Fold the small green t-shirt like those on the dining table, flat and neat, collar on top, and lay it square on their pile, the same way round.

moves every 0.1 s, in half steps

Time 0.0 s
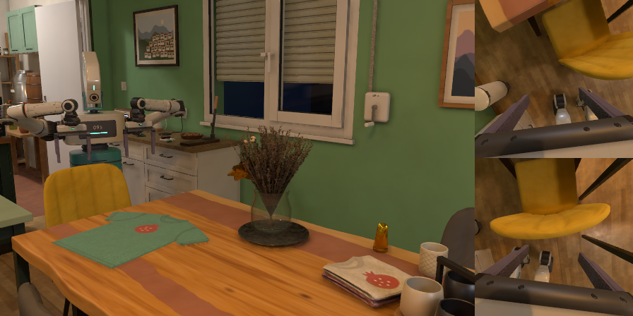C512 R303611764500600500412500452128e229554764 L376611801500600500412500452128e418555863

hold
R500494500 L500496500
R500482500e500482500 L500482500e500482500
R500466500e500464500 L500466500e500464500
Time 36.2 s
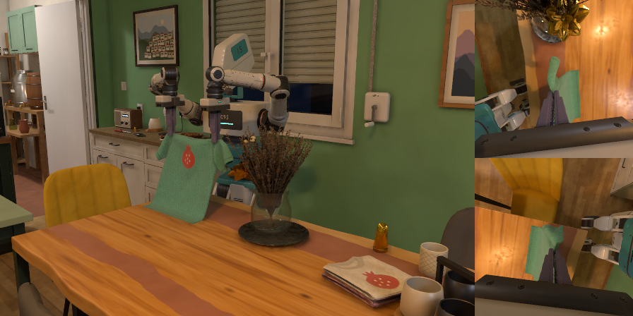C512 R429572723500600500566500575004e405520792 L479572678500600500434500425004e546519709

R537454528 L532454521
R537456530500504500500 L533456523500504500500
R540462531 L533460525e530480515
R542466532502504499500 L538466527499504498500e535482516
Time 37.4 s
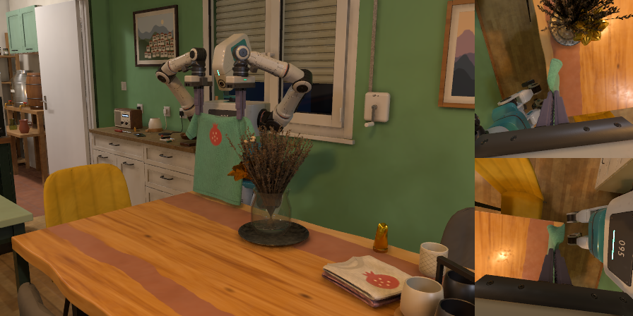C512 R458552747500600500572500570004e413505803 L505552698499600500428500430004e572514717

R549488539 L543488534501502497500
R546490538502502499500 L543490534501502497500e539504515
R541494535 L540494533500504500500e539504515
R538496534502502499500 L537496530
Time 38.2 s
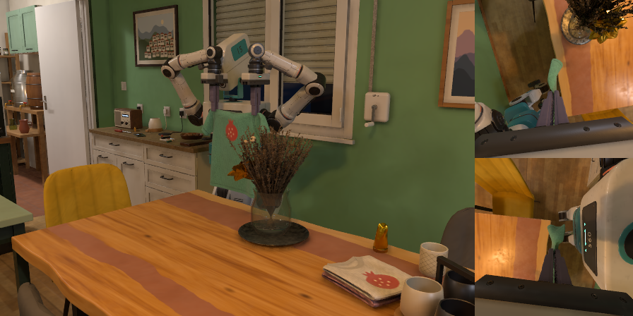C512 R475550760499600500574500567004e419499807 L520549710500600500427500432004e586517721

hold
L500500500500502500500
hold
hold
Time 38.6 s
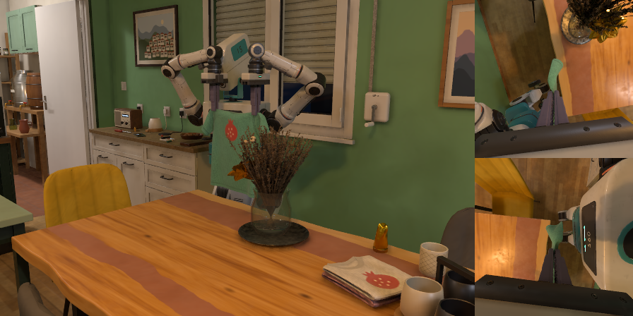C512 R475549760500600500574500567004e419499807 L520549710500600500426500433004e586517721

hold
hold
hold
hold
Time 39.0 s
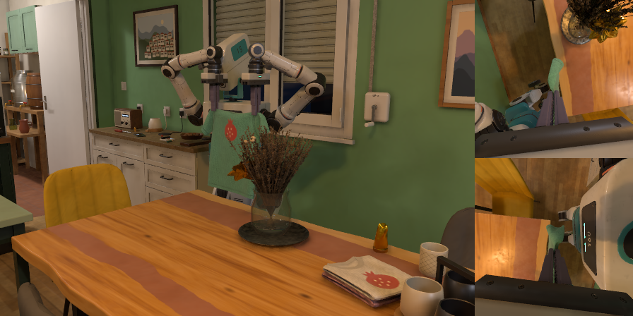C512 R475549760500600500574500567004e419499807 L520549710500600500426500433004e586517721

hold
hold
hold
hold
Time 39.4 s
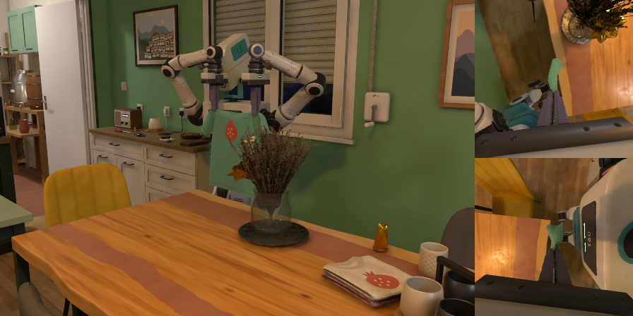C512 R475549760500600500574500567004e419499807 L520549710500600500426500433004e586517721

hold
hold
hold
hold
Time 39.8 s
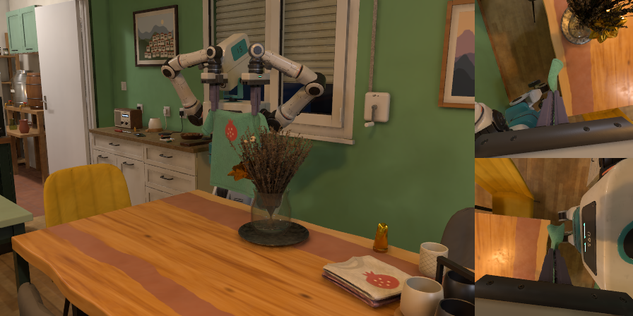C512 R475549760500600500574500567004e419499807 L520549710500600500426500433004e586517721

hold
hold
hold
hold
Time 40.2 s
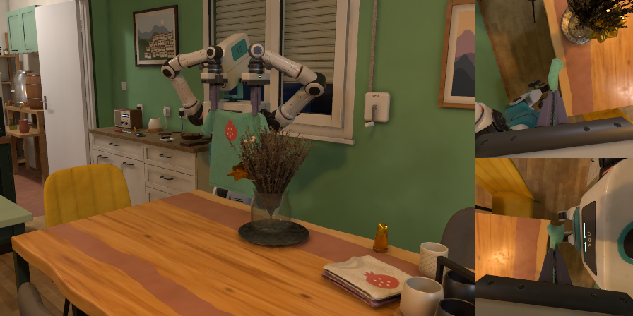C512 R475549760500600500574500567004e419499807 L520549710500600500426500433004e586517721

hold
hold
hold
hold
